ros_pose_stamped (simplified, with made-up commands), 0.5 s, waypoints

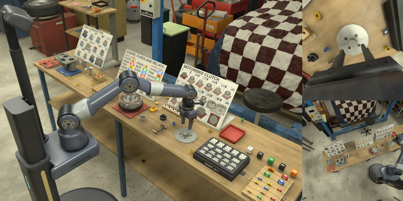R 590 -363 83, 0 0 -100, -22 -98 0, 53. Base. Camera -476 -1135 1099, 59 59 -55, 71 -71 0
pose: {position: {x: 0.5903, y: -0.3629, z: 0.0834}, orientation: {x: -0.994, y: 0.112, z: -0.002, w: 0.001}}
gripper: {position: 0.0529}
base: {forward: 0.0000, left: 0.0000, turn_left: 0.000}

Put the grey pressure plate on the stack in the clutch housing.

pose: {position: {x: 0.5904, y: -0.3628, z: 0.0199}, orientation: {x: -0.994, y: 0.112, z: -0.003, w: 0.004}}
gripper: {position: 0.0444}
base: {forward: -0.0001, left: -0.0001, turn_left: 0.000}
